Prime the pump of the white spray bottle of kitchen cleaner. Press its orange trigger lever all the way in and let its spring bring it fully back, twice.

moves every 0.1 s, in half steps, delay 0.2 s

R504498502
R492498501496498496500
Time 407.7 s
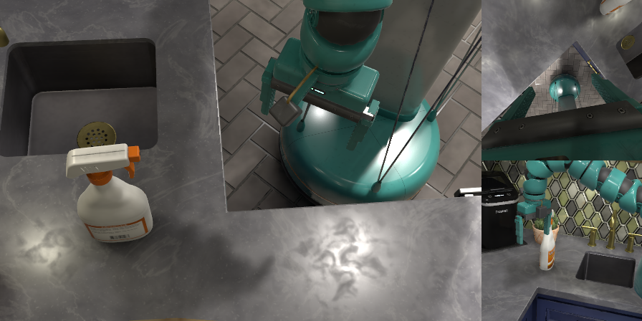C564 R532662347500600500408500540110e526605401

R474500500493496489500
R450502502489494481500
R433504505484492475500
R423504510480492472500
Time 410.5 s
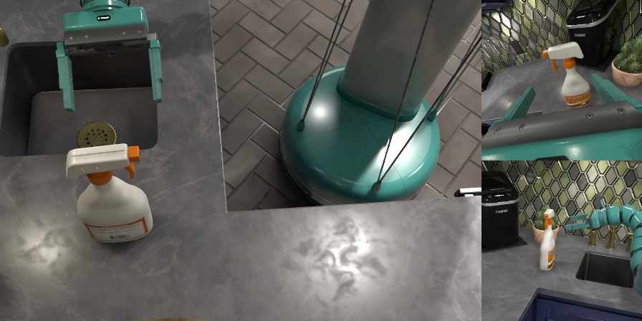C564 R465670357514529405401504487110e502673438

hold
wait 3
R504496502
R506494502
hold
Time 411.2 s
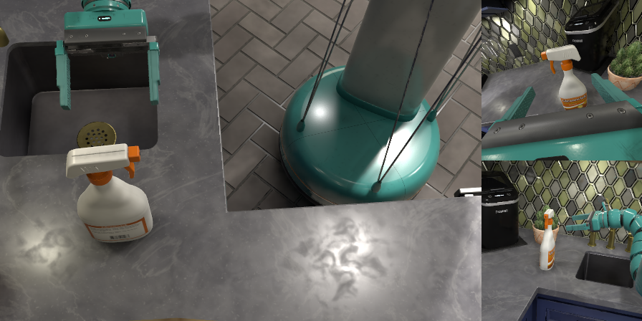C564 R464670357511525404401500489110e504676438

hold
R504498500
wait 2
R504508478492498499500
R505518456484496499488
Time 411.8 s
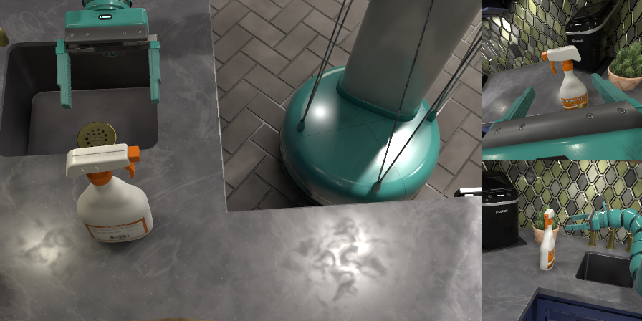C564 R464670357511525404401500489110e504676438

R507522438482496499500
R507520428486498499476
R512516423492500499500
R514512423496500500500
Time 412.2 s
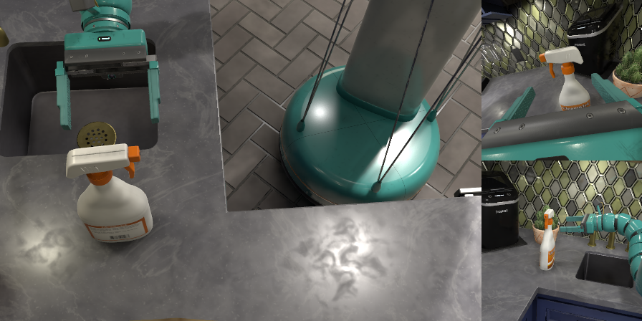C564 R465673349514516402401500486109e503679438

R513508433
R510506449
R509502465
R508500479
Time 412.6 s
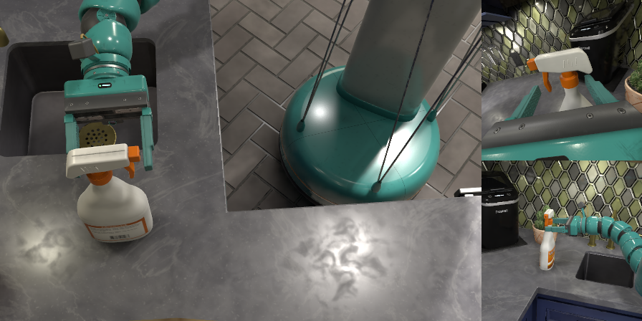C564 R467676333515512402401500485086e497676434

R505498490
hold
hold
R504498500
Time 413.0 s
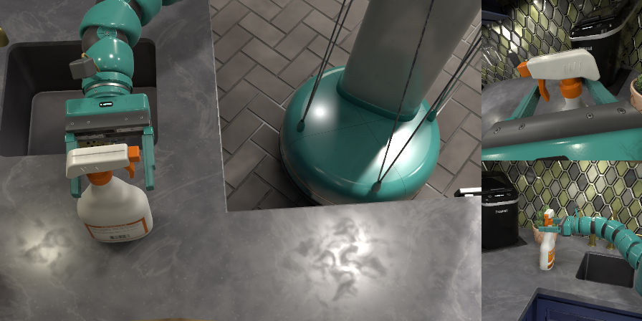C564 R467677327514512402401500486086e495674432

hold
R504498500500500500478
hold
hold
hold
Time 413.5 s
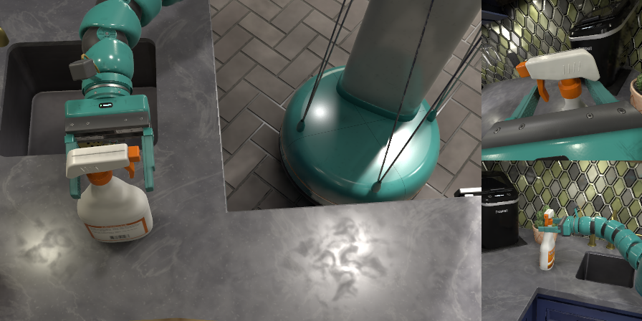C564 R467677327514512402401500486086e495674432

hold
R502496502
R502496502500500500491
hold
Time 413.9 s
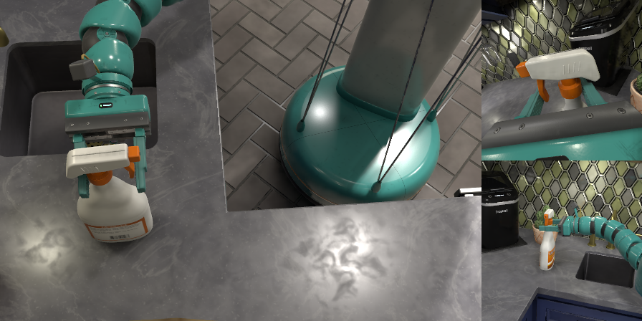C564 R467677327514512402401500486064e495674432

R502498500500500500490
R500498500500500500490
R500498502500500498490
R502498502500500498490
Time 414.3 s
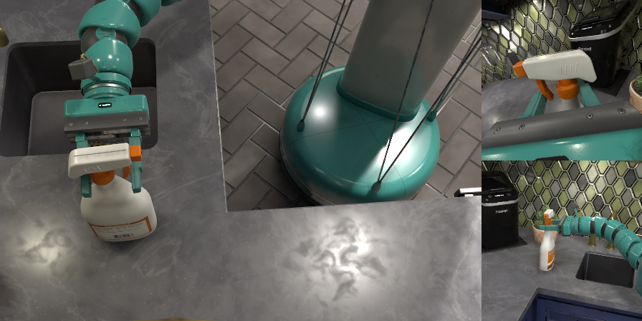C564 R467677327514512402401499486054e495674432

R504498502500500500490
hold
hold
R504498502500500498514e496496506
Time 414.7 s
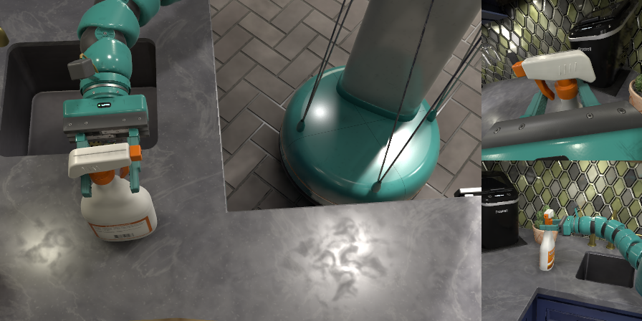C564 R467677327514512402401499486052e495674432

R508498503500500498525e500496506
R512498503
R512498501502500498530
R508496501
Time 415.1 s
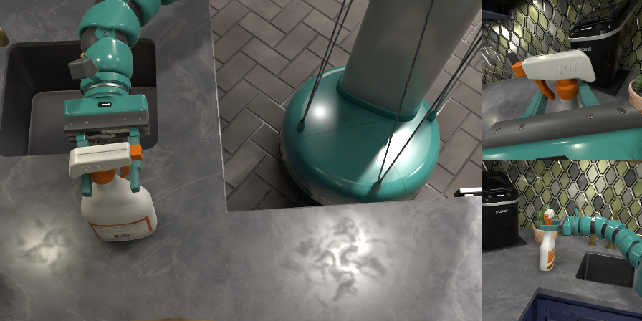C564 R467677327514512402401499486057e495674432

hold
hold
hold
R502498502498500500482
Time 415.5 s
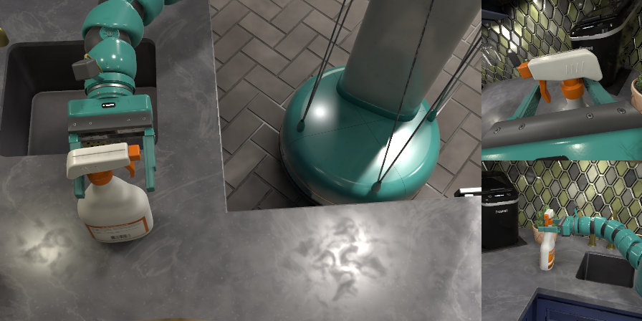C564 R468677327514513402401500486082e496673432

hold
hold
hold
hold
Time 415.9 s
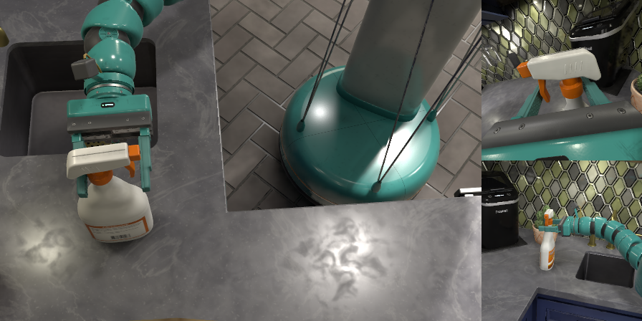C564 R468677327514512402401500486064e496674432

hold
R504498500500500500491
hold
R502496502500500500490
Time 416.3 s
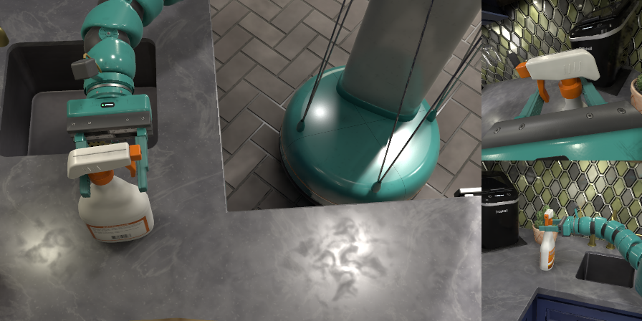C564 R468677327514512402401500486060e496674432

R500496502500500500490
R500496502500500498490
hold
hold
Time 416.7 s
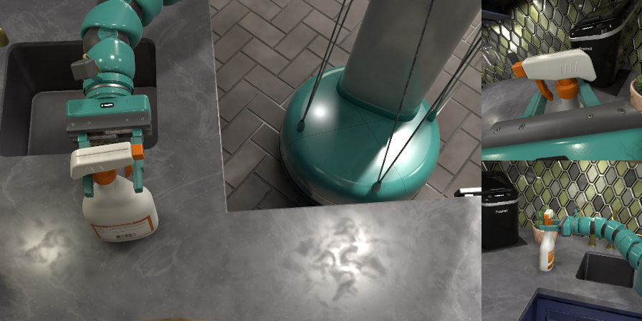C564 R468677327514512402401500486054e496674432

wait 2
R506496500500500500520
R510496503500500500540
R510496503500500498540
R508498503500500498532
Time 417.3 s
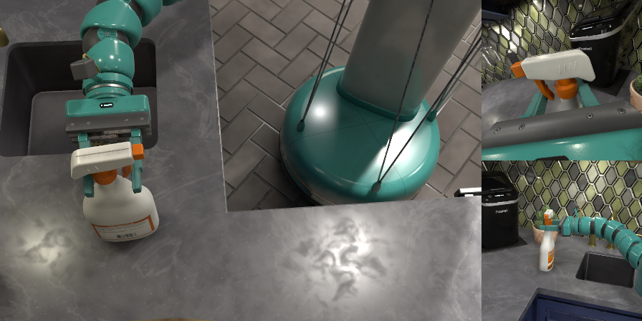C564 R468677327514512402401499486052e495674432

R508500503
hold
R503496512
R502496524
